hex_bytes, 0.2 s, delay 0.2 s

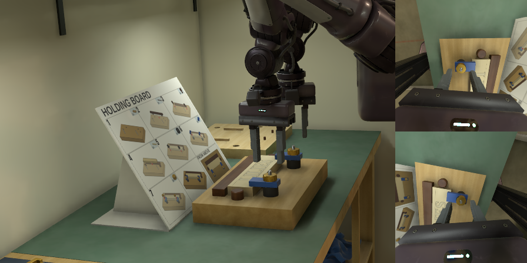R 210 380 1574, 0 100 0, 99 0 -11, 44. L 129 379 1367, 0 100 0, -89 0 46, 44. Base. Camera 514, -1 22 97, 100 6 0

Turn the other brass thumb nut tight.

9BB7E076980080080074B9DB7A8765800800800755800800800
